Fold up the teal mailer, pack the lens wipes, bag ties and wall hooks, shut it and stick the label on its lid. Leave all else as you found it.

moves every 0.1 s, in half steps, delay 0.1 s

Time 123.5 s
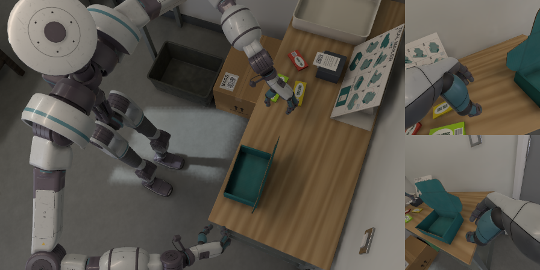C569 R468898295518569570597500475032t521532653i529584655m506584654e320841262 L538902430491597476408500538073t521489653i530396655m506396655e460823550

L503514548508504497500t500502500i500498500m500498500
L507528594515508494500
L507534614518510491500
L506534612518510491500
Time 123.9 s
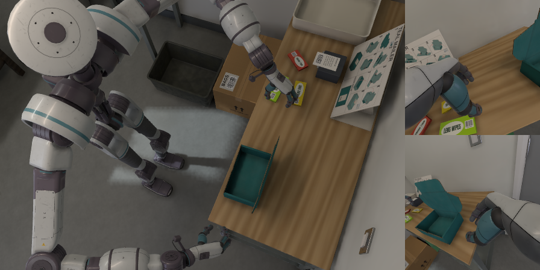C569 R468898295518569570597500475032t521532653i529584655m506584654e320841262 L539907446494599485410501543076t521490653i530394655m506394655e455819556

L506536610518510491500
L506536600517508493500e476472528
L504546576514506495500
R500500500 L504558552509504496500
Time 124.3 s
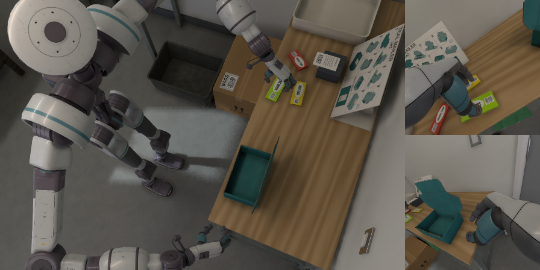C569 R467898295518569570597500475032t521532653i529584655m506584654e320842262 L541916468499600498413500548076t521490653i530394655m506394655e450814562

L501570529506502498500
L502570509
L500546500
hold
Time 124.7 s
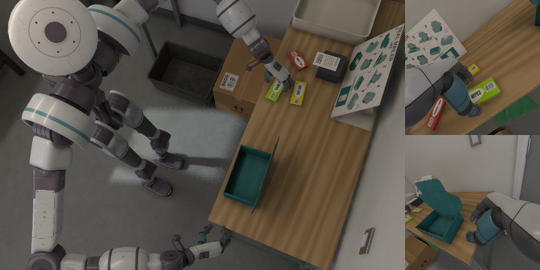C569 R468898295518569570597500475032t521532653i529584655m506584654e320841262 L541929472499600500413500549076t521490653i530394655m506394655e451819560

hold
hold
hold
hold
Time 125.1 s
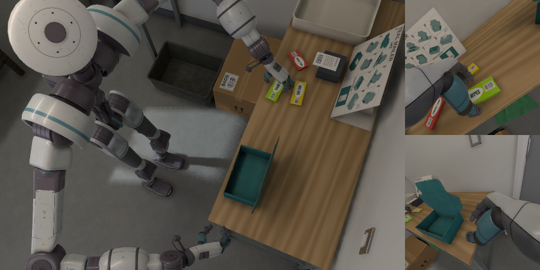C569 R467898295518569570597500475032t521532653i529584655m506584654e320841262 L541929472500600500413500549076t521490653i530394655m506394655e450819560

L503502500
L503502500
hold
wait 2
L500506500
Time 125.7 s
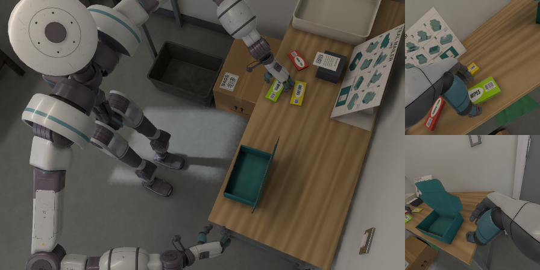C569 R467898295518569570597500475032t521532653i529584655m506584654e320841262 L541929472500600500413500549076t521490653i530394655m506394655e451819559

L500510500
L500512500
L502510499
L500510500
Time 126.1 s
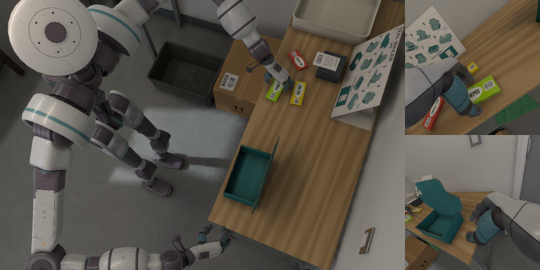C569 R468898295518569570597500475032t521532653i529584655m506584654e320841262 L541931472500600500413500549076t521490653i530394655m506394655e451820559

L500512500
L500512500
L500512500
L501512502
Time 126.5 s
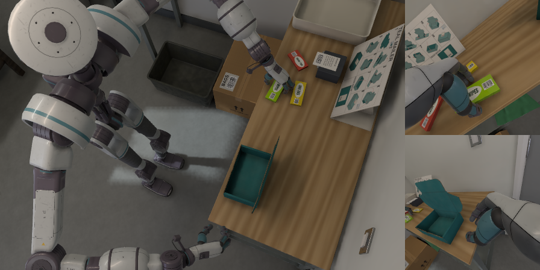C569 R467898295518569570597500475032t521532653i529584655m506584654e320841262 L541934472500600500413500549076t521490653i530394655m506394655e451822558

L498512501
L498510501
L500500500
hold
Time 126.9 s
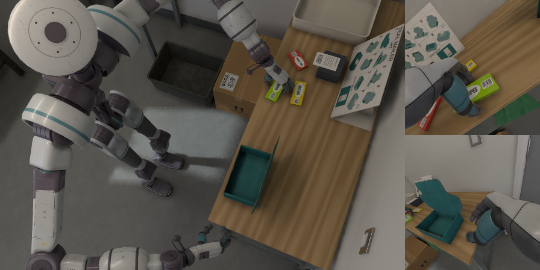C569 R467898295518569570597500475032t521532653i529584655m506584654e320841262 L541935472500600500413500549076t521490653i530394655m506394654e451822558

hold
hold
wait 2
Lt500498500i500501500m500502500
Lt500495500i500504500m500505500
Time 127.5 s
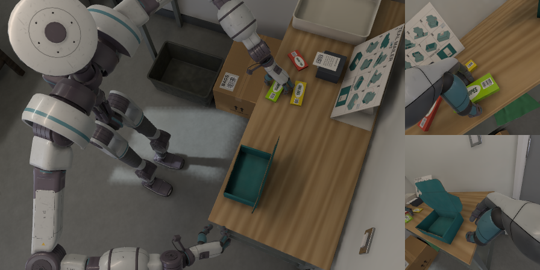C569 R467898295518569570597500475032t521532653i529584655m506584654e320841262 L541935472500600500413500549076t521490653i530394655m506394655e451822558

hold
Lt500495500i500504500m500505500
L498500501t500496500i500505500m500505500
Lt500496500m500505500
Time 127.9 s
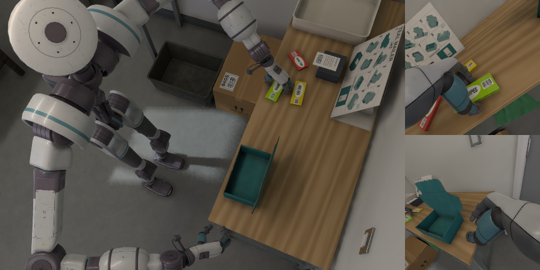C569 R467898295518569570597500475032t521532653i529584655m506584654e320841262 L541935472500600500413500549065t521485653i530399655m506400655e451822558

Lt500496500i500505500m500505500
Lt500496500i500505500m500505500
Lt500496500i500505500m500505500
Lt500501500i500505500m500501500
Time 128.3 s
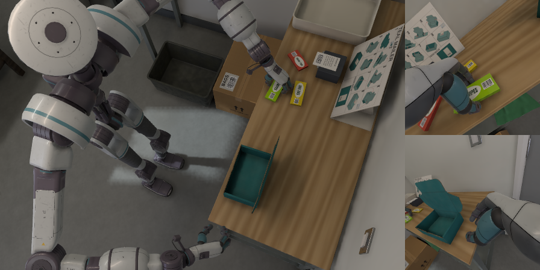C569 R467898295518569570597500475032t521532653i529584655m506584654e320841262 L541935472500600500413500549056t522481653i530404655m506405655e451822558

Li500506500
Lt500497500i500502500m500502500
Lt500489499i500504499m500504499
Lt501482498i500507499m500506499
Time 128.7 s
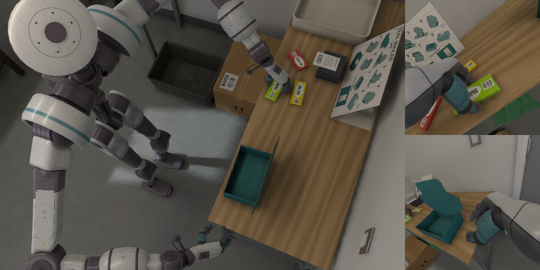C569 R467898295518569570597500475032t521532653i529584655m506584654e320841262 L541935472500600500413500549055t521482653i530407655m506406655e451822558

Lt501482497i500509498m500506498
Lt501482497i500511498m500508498
hold
L500506500i500511498
L500510500
hold
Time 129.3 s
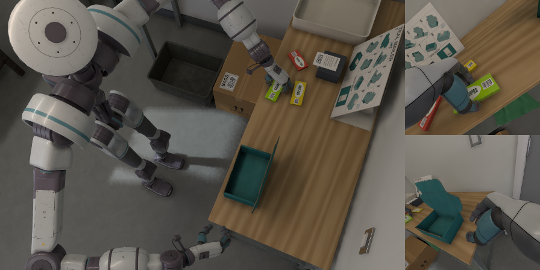C569 R467898295518569570597500475032t521532653i529584655m506584654e320841262 L541935472500600500413500549052t522480653i530407654m506407654e451822558

hold
hold
hold
L500498500
L500484500
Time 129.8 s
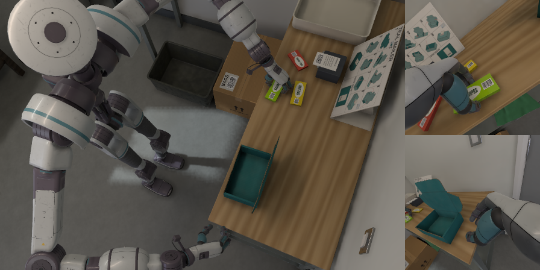C569 R467898295518569570597500475032t521532653i529584655m506584654e320842262 L541935472500600500413500549052t522480653i530407654m506407654e451822558

L500466500
L500448500
L498434497
L496424491
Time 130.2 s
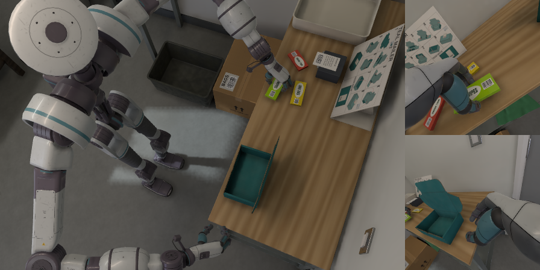C569 R468898295518569570597500475032t521532653i529584655m506584654e320841262 L541927472500600500413500549052t522480653i530407654m506407654e450817561

L484432472500498500500
L468452449500496500500
L457468428500494500500
L449478414500492500500
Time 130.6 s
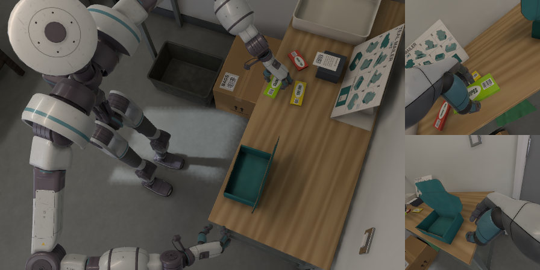C569 R467898295518569570597500475032t521532653i529584655m506584654e320841262 L537914464501600500412501547052t522480653i530407654m506407654e449815562

L445484409501492502500e524524475
L447484407500492500500e529526469
L448484406500492500500
L448488406500494500500
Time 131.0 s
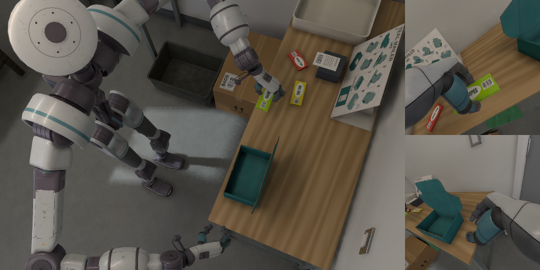C569 R468898295518569570597500475032t521532653i529584655m506584654e320841262 L525910444501600500409501541052t522480653i530407654m506407654e455822555

L453490406500496500500
L456492403500496500500
L459496401e542548432
L463498398501498502500e544546425
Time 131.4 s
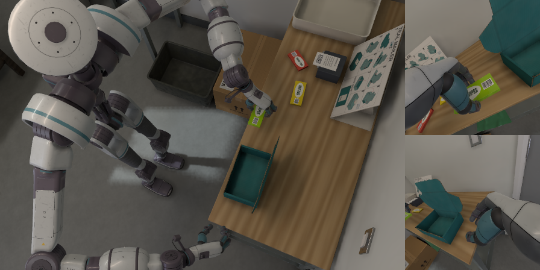C569 R467898295518569570597500475032t521532653i529584655m506584654e320841262 L515907423500600500407501538052t522480653i530407654m506407654e463832543

L467500398e541550418
L467502398e536552414
L467502398e534548411
L467500398e530544406
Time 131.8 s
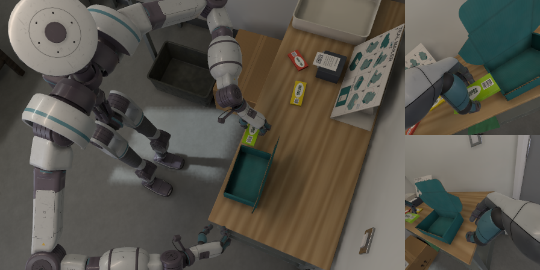C569 R468898295518569570597500475032t521532653i529584655m506584654e320841262 L507908401500600500407500537052t522480653i530407654m506407654e471843524

L467500398499498498500e528542403
L465502399e524540401
L465504399e520538399
L471502403e515534399
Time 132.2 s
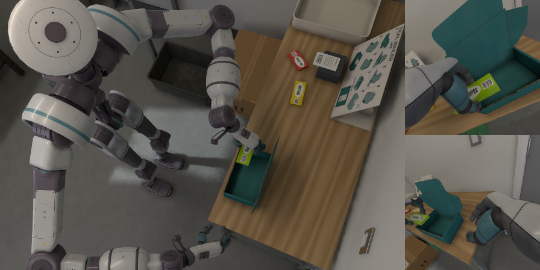C569 R467898295518569570597500475032t521532653i529584655m506584654e320841262 L500908379500600500407500536052t522480653i530407654m506407654e477852503

L477514415e508530412
L487530432e501526430
L502546456e494522455
L512560476500500500500e488522474
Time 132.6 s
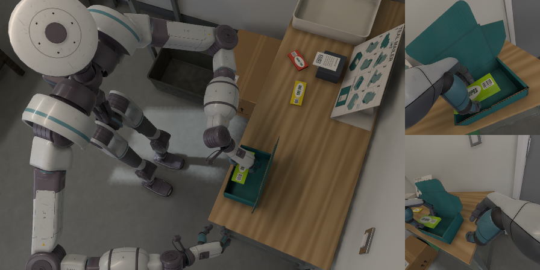C569 R468898295518569570597500475032t521532653i529584655m506584654e320841262 L496912361500600500407500536052t522480653i530407654m506407654e477858487

L516566488e486522488
L516562495e486520495
L509554498e487518499
L506544501e488516501
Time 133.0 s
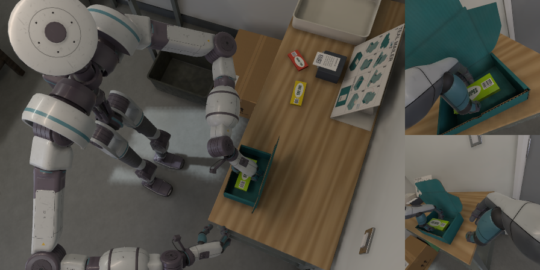C569 R468898295518569570597500475032t521532653i529584655m506584654e320841262 L499926359499600501407499536052t522480653i530407654m506407654e475862484

L503540500e490514500
L500538503e490514500
L501524502e493508500
Le498502501
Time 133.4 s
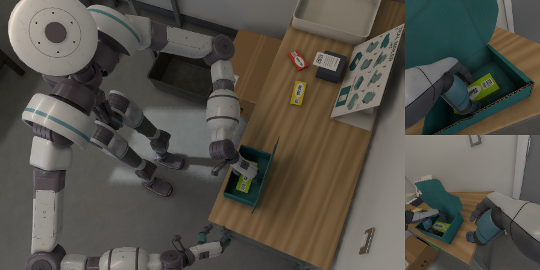C569 R467898295518569570597500475032t521532653i529584655m506584654e320841262 L500934359500600500407500536052t522480653i530408654m506407654e473865484

hold
hold
L502500499
hold
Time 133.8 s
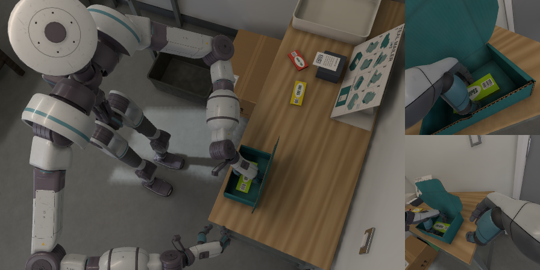C569 R467898295518569570597500475032t521532653i529584655m506584654e320841262 L500934358500600500407500536052t522480653i530408654m506407654e473865484

hold
hold
L500500500
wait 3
Lt500483498i500509499m500506499
L500502500t500492499i500504499m500503499
Lt500501500i500501500m500501500
L500504503i500499500m500499500
hold
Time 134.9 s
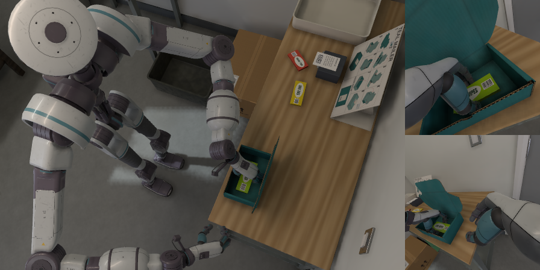C569 R467898295518569570597500475032t521532653i529584655m506584654e320841262 L500934358500600500407500536055t522482653i530407654m506407655e473865484

Lt500501500i500499500m500499500
L500504500i500498500m500498500
Lt500505500i500494500m500494500
Lt500509500i500488500m500488500
Lt500510500i500487500m500487500
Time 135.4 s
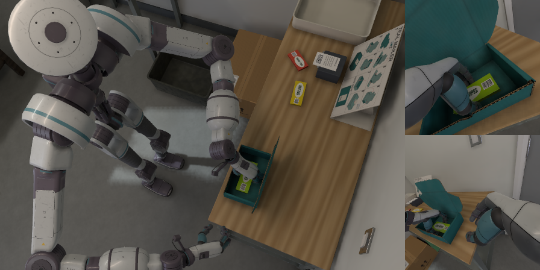C569 R467898295518569570597500475032t521532653i529584655m506584654e320841262 L500934358500600500407500536064t521485653i530401654m506401654e473865484

Lt500509500i500489500m500489500
Li500493500
Li500501500
Lt500499500m500499500
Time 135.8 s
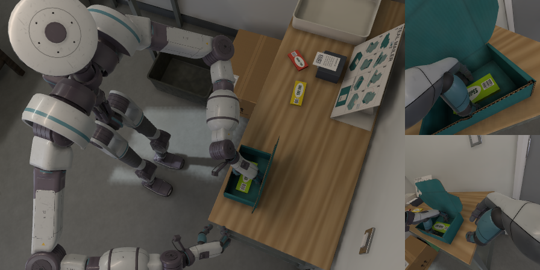C569 R467898295518569570597500475032t521532653i529584655m506584654e320841262 L500934358500600500407500536079t521491653i530390654m506393654e473865484

L498502501t500496500i500503500m499500500
Lt500489500i500505501m500503500
L500500500t501483499i500509500m500506500
Lt501483499i500509500m500507500
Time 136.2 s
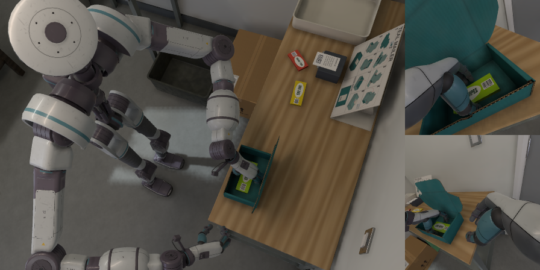C569 R467898295518569570597500475032t521532653i529584655m506584654e320841262 L500934358500600500407500536066t522482653i530396655m506395654e473865484

Lt500490499i500508500m500506500
L500476500i500505500m500506500
L498438501t500499500i500504500
L492408503t500505500i500499499m500501500e520468507
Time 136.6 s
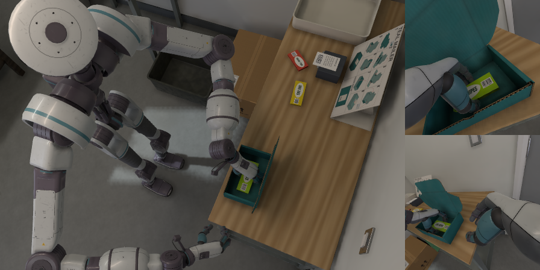C569 R468898295518569570597500475032t521532653i529584655m506584654e320841262 L500928359500600500407500536055t522477653i530402655m506401654e474863485

L479404508i500499500e522466509
L482414526e518468524
L494434552501498502500t500508500i500495500m500495500e511470549
L510456582t500505500i500498500m500498500e501468579
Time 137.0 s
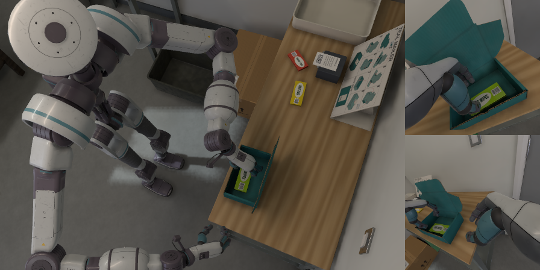C569 R467898295518569570597500475032t521532653i529584655m506584654e320841262 L497909365500600500407501536061t522481653i530400655m506400654e477856491

L527478611t500507500i500496500m500495500e491462609
L536492627e481456623
L540496632e474452626
L542494631e466446622
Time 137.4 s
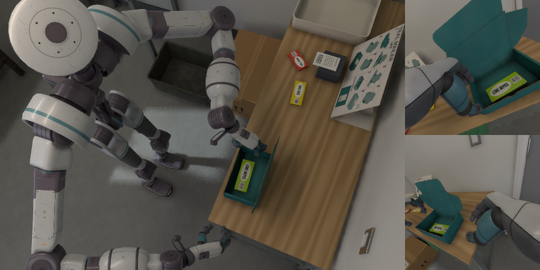C569 R468898295518569570597500475032t521532653i529584655m506584654e320841262 L504906391501600500406501535071t521488653i530396655m506396654e474847517

L540496629501498502500e459442617
L541496626e456438609
L545498626e455436600
L555504619500498500500e458440585
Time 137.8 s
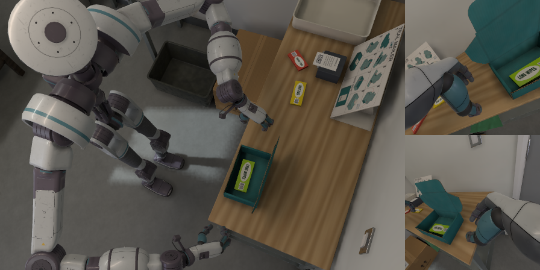C569 R467898295518569570597500475032t521532653i529584655m506584654e320841262 L513905418500600500406500535072t521488653i530396655m506396654e464834541

L569506608
L584512594498498501500
L599516584500496500500
L606520576500496500500
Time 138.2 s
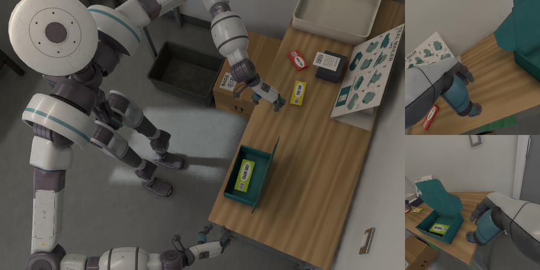C569 R467898295518569570597500475032t521532653i529584655m506584654e320841262 L531908440500600500406500533072t521488653i530396655m506396654e458825551

L611522573500496500500e504488499
L611522573500496500500e510492493
L611522573e513500488
L596534563500496497500e514510482
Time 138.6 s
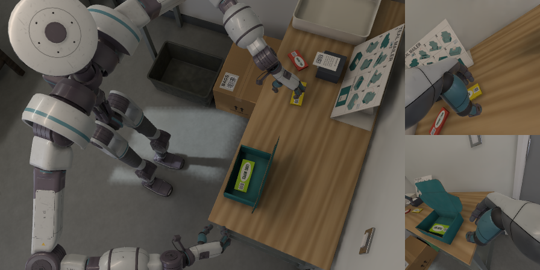C569 R467898295518569570597500475032t521532653i529584655m506584654e320841262 L555913456499600500405499531072t521488653i530396655m506396654e460824550

L576544549
L549560529
L518580511
L503566500
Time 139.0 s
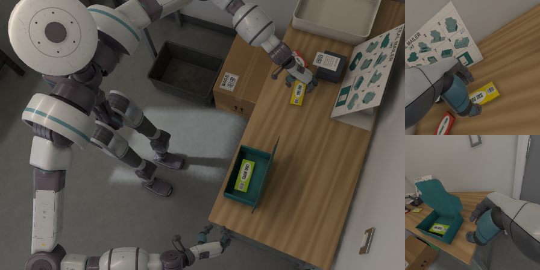C569 R467898295518569570597500475032t521532653i529584655m506584654e320841262 L567926463499600500404500529072t521488653i530396655m506395654e463829545

L498530497
hold
L496502498
hold
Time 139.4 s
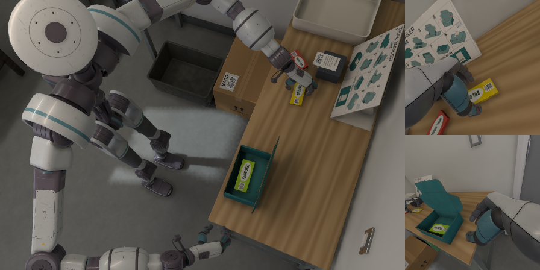C569 R467898295518569570597500475032t521532653i529584655m506584654e320841262 L566929463500600500404500529072t521488653i530396655m506396654e462831544

hold
hold
L499502498
hold
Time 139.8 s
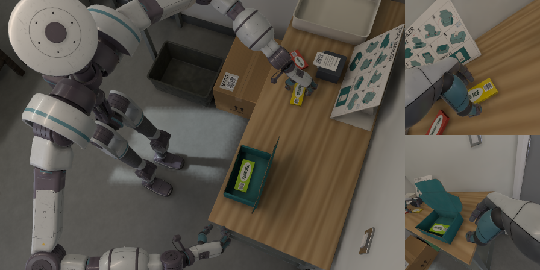C569 R468898295518569570597500475032t521532653i529584655m506584654e320841262 L566929463500600500404500529072t521488653i530396655m506395654e463831544

hold
hold
L500504500
L500508500
L500510500
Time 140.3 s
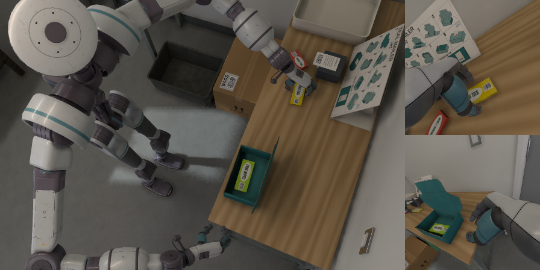C569 R467898295518569570597500475032t521532653i529584655m506584654e320841262 L566930463500600500404500529072t521488653i530396655m506396654e463832544

L500510500
L499512498
L499512498
L500512500
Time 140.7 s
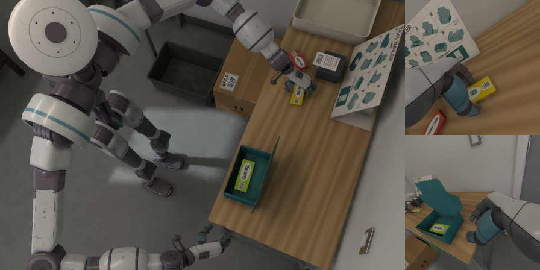C569 R467898295518569570597500475032t521532653i529584655m506584654e320841262 L566933463500600500404500529072t521488653i530396655m506396654e463833543

L501510502
L501510502
L498512501
L498512501
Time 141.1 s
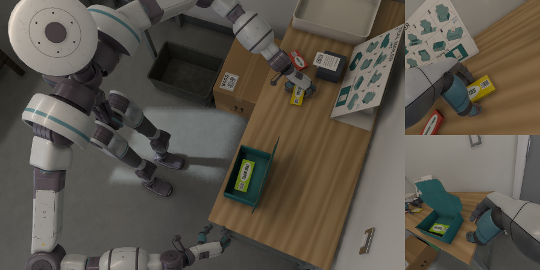C569 R468898295518569570597500475032t521532653i529584655m506584654e320841262 L566935463500600500404500529072t521488653i530396655m506396654e463834542

L500500500
Lt500500501
hold
hold
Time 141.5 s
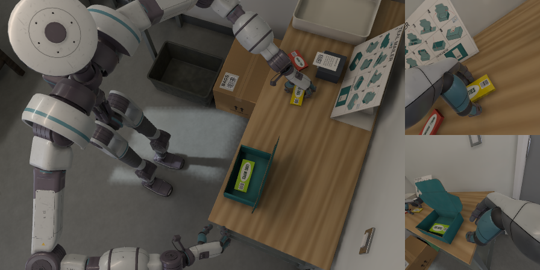C569 R467898295518569570597500475032t521532653i529584655m506584654e320841262 L566935463500600500404500529073t522489653i530396655m506396654e463834542

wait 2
Lt500501499
Lt500497500i500504500m500504500
Lt500496500i500505500m500505500
Lt500495500
Lt500496500i500505500m500505500
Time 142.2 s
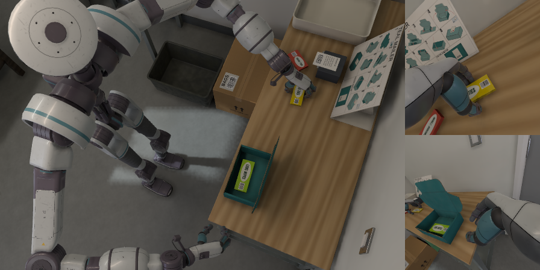C569 R467898295518569570597500475032t521532653i529584655m506584654e320841262 L566935463500600500404500529067t522486653i530400655m506399654e463834542

Lt500496500i500505500m500505500
Lt500496500i500505500m500505500
Lt500496500i500505500m500505500
Lt500496500i500505500m500505500
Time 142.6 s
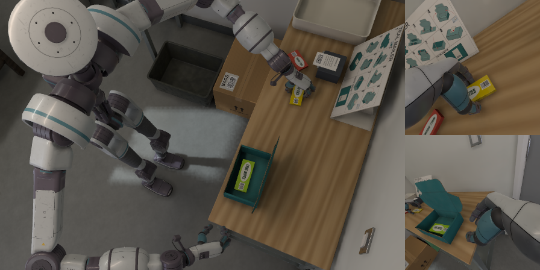C569 R467898295518569570597500475032t521532653i529584655m506584654e320841262 L566935463500600500404500529057t522482653i530405655m506405654e463834542

Lt500496500i500505500m500505500
Lt499500500i500505500m500505500
Lt500497500i500502500m500501500
Lt500490499i500505499m500502499
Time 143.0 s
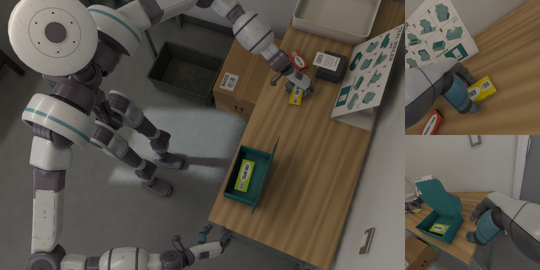C569 R467898295518569570597500475032t521532653i529584655m506584654e320841262 L566935463500600500404500529052t521481654i530409655m506409655e463834542

Lt501483497i500508498m500503498
Lt501482497i500509498m500504498
Lt501482497i500511498m500506499
Li500512498m500507499
L500504500
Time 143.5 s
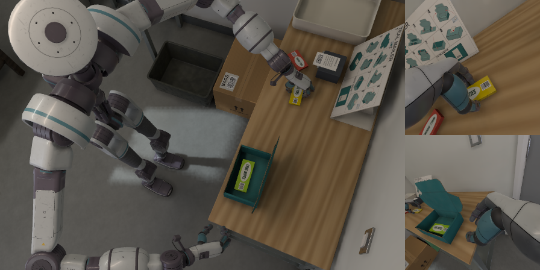C569 R467898295518569570597500475032t521532653i529584655m506584654e320841262 L566935463500600500404500529049t522479653i530409654m506409654e463834542

L500508500
L500510500
hold
hold
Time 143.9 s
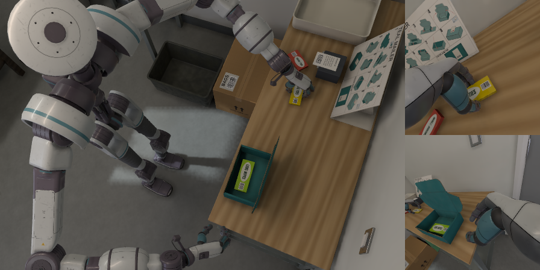C569 R467898295518569570597500475032t521532653i529584655m506584654e320841262 L566935463500600500404500529049t521479653i530410654m506409654e463834542

hold
L500498500
L498486501
L500466500
L502448499
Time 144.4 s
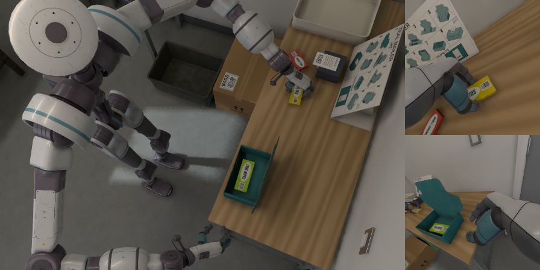C569 R468898295518569570597500475032t521532653i529584655m506584654e320841262 L566932463500600500404500529049t521479653i530410654m506409654e462833543

L498432497
L494424495
L474434482
L448456466500502503500
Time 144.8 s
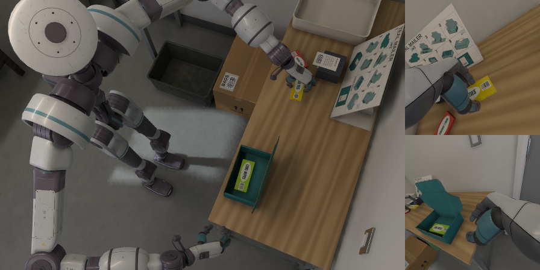C569 R468898295518569570597500475032t521532653i529584655m506584654e320841262 L563917461501600500404501529049t521479653i530410654m506409654e461827548

L428472453e490484517
L417480444500502500500e492488513
L410484442501504502500
L410486442
